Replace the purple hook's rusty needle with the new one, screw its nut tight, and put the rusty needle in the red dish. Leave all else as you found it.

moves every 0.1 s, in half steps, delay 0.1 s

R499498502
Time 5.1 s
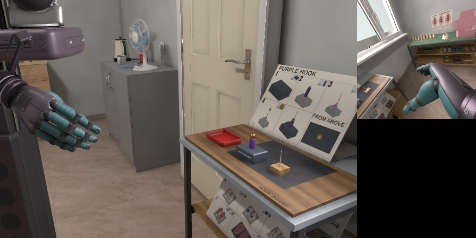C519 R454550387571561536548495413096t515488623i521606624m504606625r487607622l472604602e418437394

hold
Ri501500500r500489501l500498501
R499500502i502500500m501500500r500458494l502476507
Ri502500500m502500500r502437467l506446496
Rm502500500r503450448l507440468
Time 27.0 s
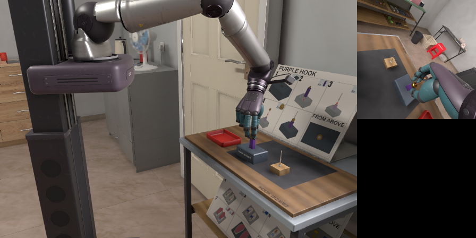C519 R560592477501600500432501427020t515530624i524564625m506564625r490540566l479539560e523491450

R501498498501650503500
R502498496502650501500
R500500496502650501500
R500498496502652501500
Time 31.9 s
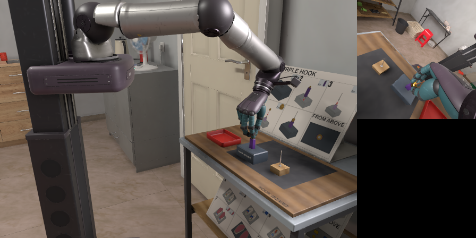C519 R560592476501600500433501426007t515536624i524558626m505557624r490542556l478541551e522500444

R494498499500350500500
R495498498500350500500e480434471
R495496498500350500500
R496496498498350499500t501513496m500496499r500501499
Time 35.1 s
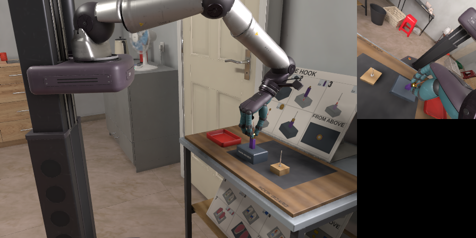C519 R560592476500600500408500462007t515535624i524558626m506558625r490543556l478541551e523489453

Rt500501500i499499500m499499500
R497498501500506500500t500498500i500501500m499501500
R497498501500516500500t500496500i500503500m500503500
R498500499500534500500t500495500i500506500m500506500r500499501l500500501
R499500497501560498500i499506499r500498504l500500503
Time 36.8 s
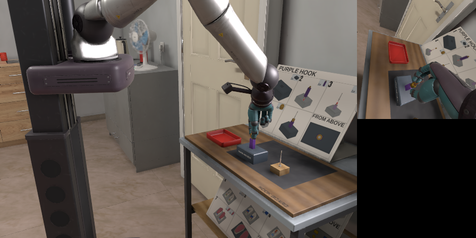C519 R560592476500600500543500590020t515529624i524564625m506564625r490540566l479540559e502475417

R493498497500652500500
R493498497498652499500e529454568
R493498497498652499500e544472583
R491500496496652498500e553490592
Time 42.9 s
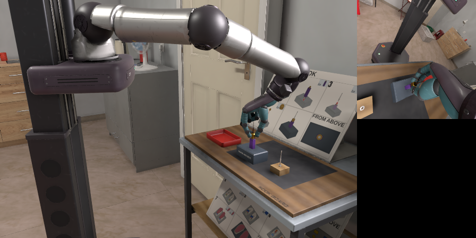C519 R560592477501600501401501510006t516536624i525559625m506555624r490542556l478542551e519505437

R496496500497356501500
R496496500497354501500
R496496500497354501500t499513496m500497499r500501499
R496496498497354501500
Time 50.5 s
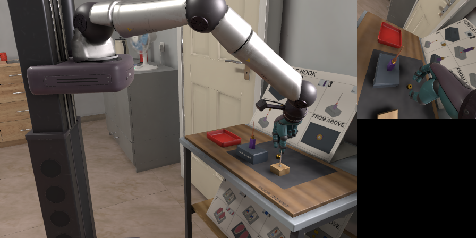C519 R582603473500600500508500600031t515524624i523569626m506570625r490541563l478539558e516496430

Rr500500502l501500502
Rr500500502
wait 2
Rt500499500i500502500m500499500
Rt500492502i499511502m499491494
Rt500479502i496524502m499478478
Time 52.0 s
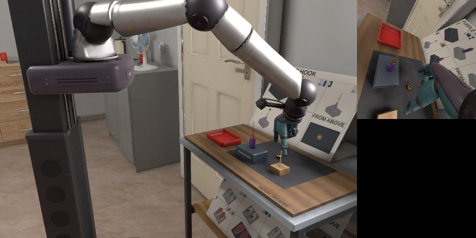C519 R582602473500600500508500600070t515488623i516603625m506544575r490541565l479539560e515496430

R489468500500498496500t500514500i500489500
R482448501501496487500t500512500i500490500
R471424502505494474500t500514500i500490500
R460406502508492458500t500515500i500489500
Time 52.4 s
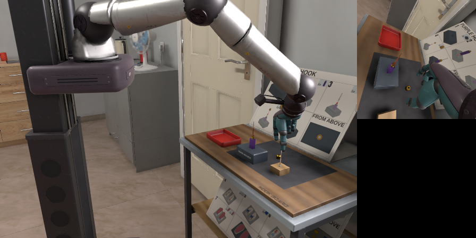C519 R580597473504600501507499600041t515509624i515587626m506544574r490541565l479539560e512488426

R442406502512490444500t500511500i500489500
R421420504514488439500t500509500i500488500
R412442506514490440500t500508500i500487500
R409468507512492448500t500509500i500487500
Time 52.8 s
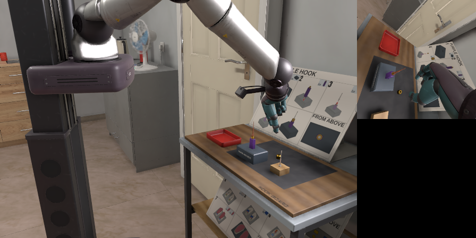C519 R573584474530595507501492600022t515522624i515574626m506543574r490541565l479539560e499481412

R422486509510494463500t500505500i500493500
R441496509509496475500t500503500i500495500
R464498508t501500500i501496499
R480500504502500495500t501506498i501491497m500500499r500500499l500500499
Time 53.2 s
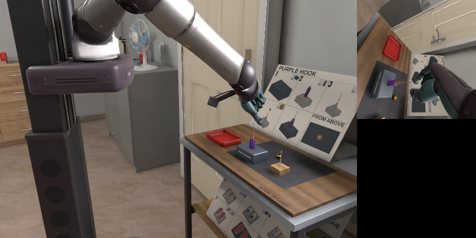C519 R560579475553584514495486599008t515530624i515562626m506543574r490541565l479539560e480488396

Rt500502500i500500499m500500501r500499501l500500499
Rm500500501l500499500
Ri499505502l500500501
hold
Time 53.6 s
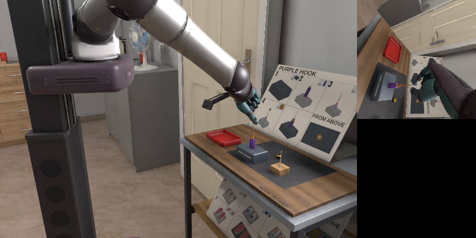C519 R559579476554583515494486599004t515532624i516559624m506544575r490540566l479539559e479489395

hold
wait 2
R497508501
R497518501
R497534503
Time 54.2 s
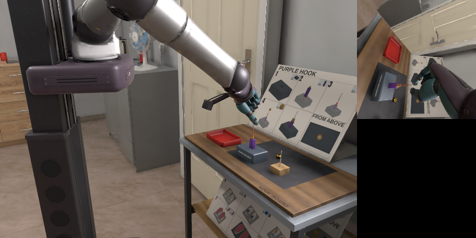C519 R559581476554583515494486599006t515532624i515562626m506544575r490540566l478539560e479490395

R498542504
R497540501
R497532501
R498520499
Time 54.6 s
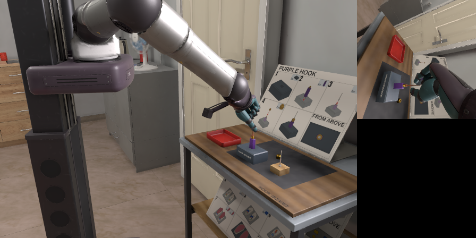C519 R559587476554583515494486599006t515532624i515562626m506544575r490540566l478539560e480496395

hold
hold
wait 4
Rt500506500i501493500
hold
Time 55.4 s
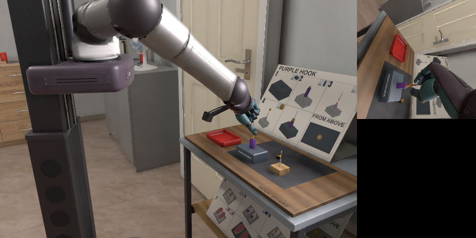C519 R559589476554583515494486599006t515532624i515562626m506544575r490540566l478539560e480497395

Rt500506500i501492500
R498498504t500505500i501493499
Rt500505500
Rt500502499m500500499
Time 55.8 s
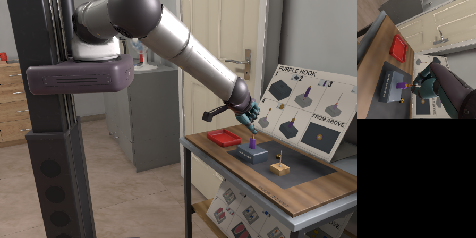C519 R559588476554583515494486599000t515538625i516554626m506544575r490540566l478539560e480497395

Rt501503498i501495498m500500498r500501498l501500498
Rm500500497
R498492499i500497499m500500497r500500497l500500498
R498482499r500500498l500501498
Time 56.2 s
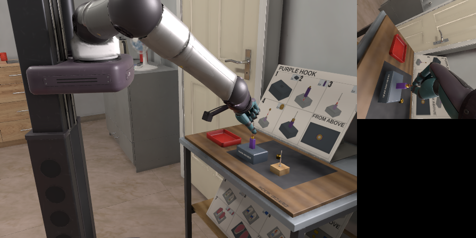C519 R559588476554583515494486599000t515538624i517552626m506544573r490541565l479539559e481497395

R497466503
R495450506
R487448520499500502500
R476462540500500504500
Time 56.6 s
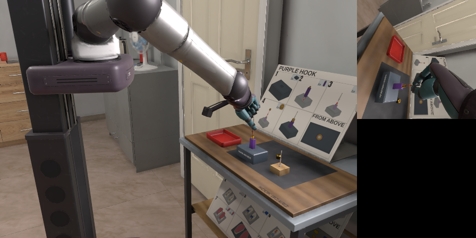C519 R559583476554583515494486599000t515538624i516553626m506544571r490540563l479540557e480490395

R463480569499504517500
R451494594500508533500
R443502612501512551500
R438506623502514564500
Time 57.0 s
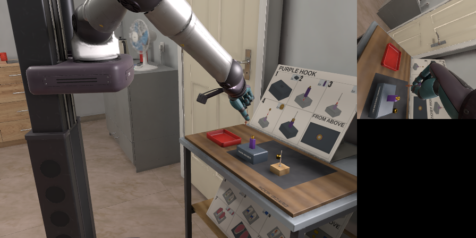C519 R552580488544589514499485599000t515538624i516553626m506544571r490540563l479540557e489480403

R440516620503516571500e606434631
R446530611505514568500e596468622
R456548588506514560500
R470568561507510547500
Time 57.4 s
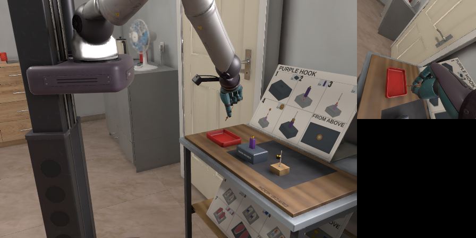C519 R543583505512598513511486598000t515538624i516553626m506544571r490540563l479540557e502473419

R483574534505508533500
R492564514
R494542504501502507500
R496520500
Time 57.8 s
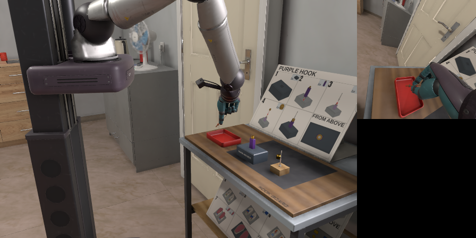C519 R538594513490598516520486597000t515538624i516553626m506544571r490540563l479540557e511481428

R498508499
hold
hold
hold
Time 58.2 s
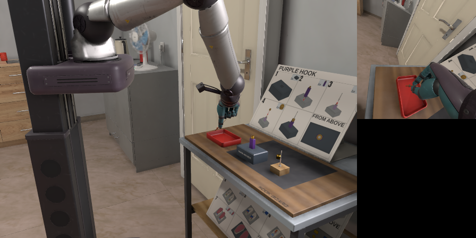C519 R538597514489598516520486597000t515538624i516553626m506544571r490540563l479540557e512484428

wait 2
R496508500500502500500
R496518500
R493534501500506500500
R493544501500506500500
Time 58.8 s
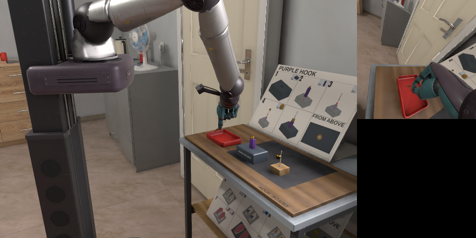C519 R538599514489598516521486597000t515538624i516553626m506544571r490540563l479540557e512485427

R495542502500506500500
R498534499
R503526499
R508522497
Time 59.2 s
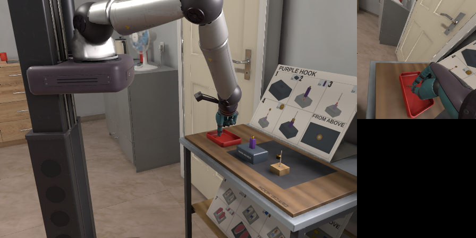C519 R537606514490598517524486596000t515538624i516553626m506544571r490540563l479540557e513493426

R510518498
R510516498
R505510498
hold
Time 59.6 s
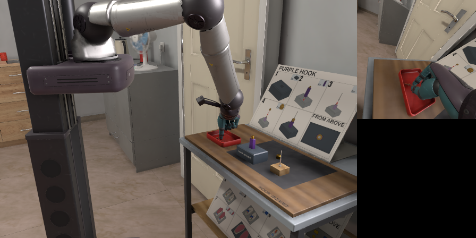C519 R539609514490598517524486596000t515538624i516553626m506544571r490540563l479540557e514495427

hold
hold
Rt500502500m500500499
Rt500501500i500499500m500500499
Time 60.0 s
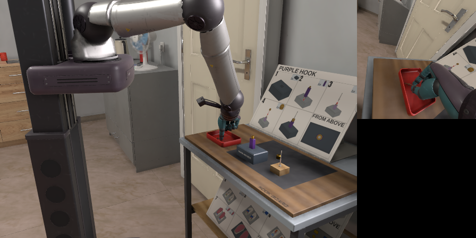C519 R539609513490598517524486596000t515538624i516553626m506544571r490540563l479540557e514496427

Rt500499500i500501500m500500501
Rt500497500i499503500m500500501
Rt500495500i499505500
Rt500493500i499512499m500500501r500500501l500500501
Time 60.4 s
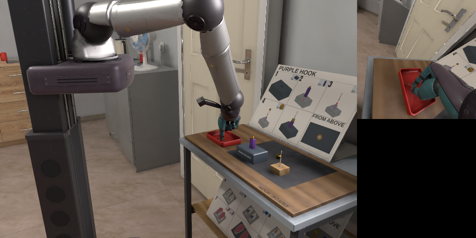C519 R539609513490598517524486596000t515534625i516552626m506544571r490540563l479540557e514496427

Rt500495500i499511499m500500502r500500502l500500502
Rt500499500i499506499m500500502
Rt500502500i500502500m500500502r500500502
Rl500499501
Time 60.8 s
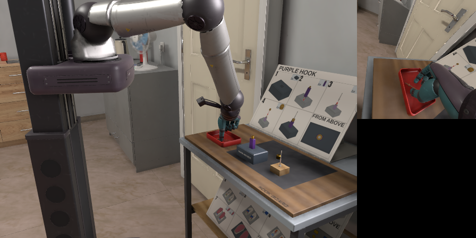C519 R539609513490598517524486596006t515532625i516562625m506544574r490540566l478540559e514496427

R498498499i500499500
R498490499
R498480499
R502462495
R507444485
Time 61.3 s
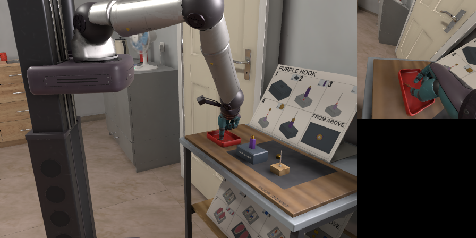C519 R539607513490598517524486596005t515532625i516561626m506544574r490540566l478539559e514495427

R515420472
R521402457499500497500
R532396438497502497500e462398487
R543402419496504494500e454404481
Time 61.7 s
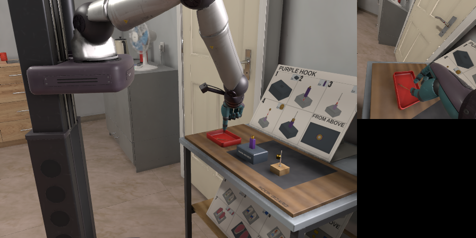C519 R543592507491598516524486596005t515532625i516561626m506544574r490540566l478539559e509479424

R555426397495506491500e455428478
R564450382493506490500e459456473
R569474371493506490500e467480470
R571488365493506490500
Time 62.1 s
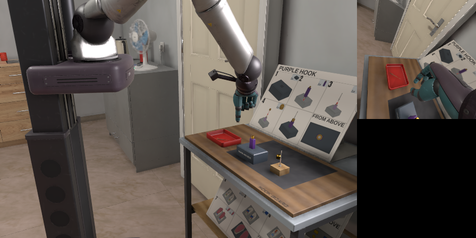C519 R552582491496599514526488596005t515532625i516561626m506544574r490540566l478539559e503471421

R573496362492506490500
R574500364492506490500
R571506372
R565518380496504494500
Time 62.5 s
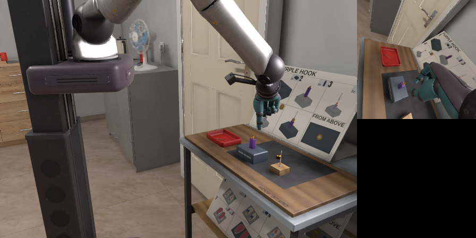C519 R566582466503600509529490595005t515532625i516561626m506544574r490540566l478539559e499472415

R553536401
R540550426
R524550452
R512540473
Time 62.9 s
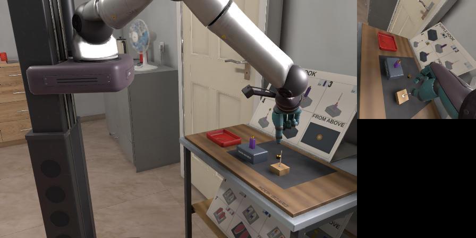C519 R574588453504600509530490595005t515532625i516561626m506544574r490540566l478539559e500480413

R505522489
R502510496
hold
hold
